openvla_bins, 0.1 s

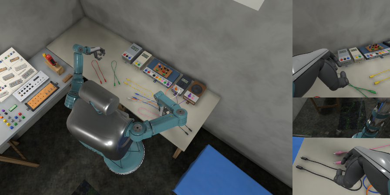R 193 152 1555, 78 39 49, -59 73 35, 10, tips 17 29 106, 18 64 108, 6 44 74. L -367 -340 1586, 47 58 66, -47 80 -37, 9, tips 17 -30 106, 18 -64 108, 6 -43 74. Base. Camera 1527, -3 -44 -90

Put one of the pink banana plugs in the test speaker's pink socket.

122 136 125 111 106 127 26 128 128 128 128 128 128 128 128 128 128 128 128 128 128 128 25 128 128 128 128 128 128 128 128 128 128 128 128
